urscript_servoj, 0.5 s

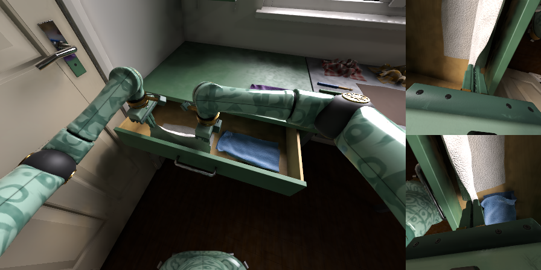R joints 96 13 -92 88 105 -102 36, 551 -15 750, 10 -1 -100, 94 -32 9, 2. L joints 68 26 -40 82 97 -130 -27, 625 213 751, 8 -6 -100, -95 30 -9, 2. Torso joints 170. Base. Head 0 52. Camera 222 0 1194, 61 0 -79, 0 -100 0
servoj([1.6749, 0.2287, -1.5992, 1.5321, 1.8381, -1.7747, 0.6270]) # right
rq_move(249) # right
servoj([1.1869, 0.4460, -0.7037, 1.4290, 1.6849, -2.2774, -0.4750]) # left
rq_move(249) # left
set_torso([0.170])
set_base([0.000, 0.000, 0.0000])
set_head([-0.0001, 0.9081])

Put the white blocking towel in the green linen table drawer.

servoj([1.6021, 0.1939, -1.5723, 1.3261, 1.7539, -1.7074, 0.4333]) # right
rq_move(255) # right
servoj([1.2271, 0.3175, -0.6956, 1.1509, 1.4601, -2.0857, -0.7179]) # left
rq_move(255) # left
